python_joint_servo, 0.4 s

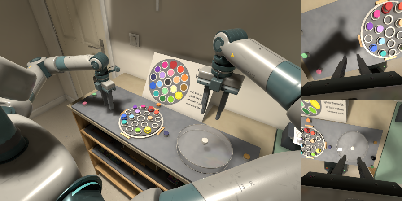R joints 120 46 -98 102 -67 100 -123, 560 -269 248, 0 0 -100, 0 -100 0, 44. L joints 88 52 -77 123 94 -99 62, 504 256 80, 1 -1 -100, -15 -99 0, 40. Torso joints 618. Base. Camera 54 -364 664, 64 47 -61, 58 -81 -1
right.servo_j([2.098, 0.809, -1.705, 1.786, -1.166, 1.739, -2.155])
right.gripper.move(0.044)
left.servo_j([1.537, 0.912, -1.353, 2.140, 1.649, -1.735, 1.086])
left.gripper.move(0.040)
torso.move(0.618)
base.move(0.000, 0.000, 0.000)

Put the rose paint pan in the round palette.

right.servo_j([2.098, 0.808, -1.705, 1.785, -1.167, 1.739, -2.155])
left.servo_j([1.508, 1.177, -1.321, 2.142, 1.654, -1.740, 0.911])
